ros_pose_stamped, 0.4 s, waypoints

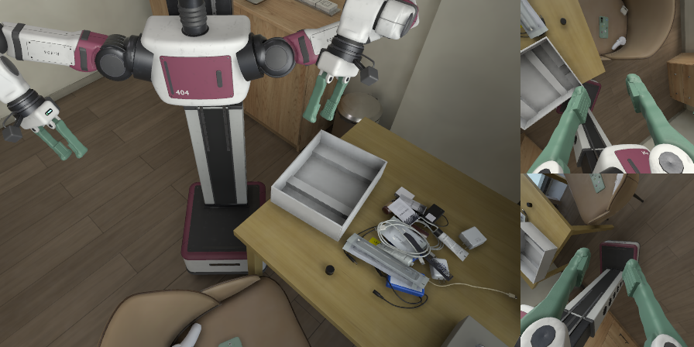R 340 -279 345, 19 40 -90, -26 -86 -44, 44. L 336 287 454, 35 -30 -89, 57 -69 46, 49. Camera 910 155 983, -62 1 -79, 1 100 0
right_pose: {position: {x: 0.3403, y: -0.2785, z: 0.3446}, orientation: {x: -0.963, y: 0.149, z: -0.066, w: 0.216}}
right_gripper: {position: 0.0445}
left_pose: {position: {x: 0.3356, y: 0.2866, z: 0.4536}, orientation: {x: 0.911, y: 0.337, z: 0.116, w: 0.207}}
left_gripper: {position: 0.0490}

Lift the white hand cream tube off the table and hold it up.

right_pose: {position: {x: 0.3934, y: -0.2589, z: 0.3398}, orientation: {x: -0.884, y: 0.258, z: -0.038, w: 0.387}}
right_gripper: {position: 0.0364}
left_pose: {position: {x: 0.4305, y: 0.3610, z: 0.4711}, orientation: {x: 0.711, y: 0.597, z: 0.114, w: 0.353}}
left_gripper: {position: 0.0310}
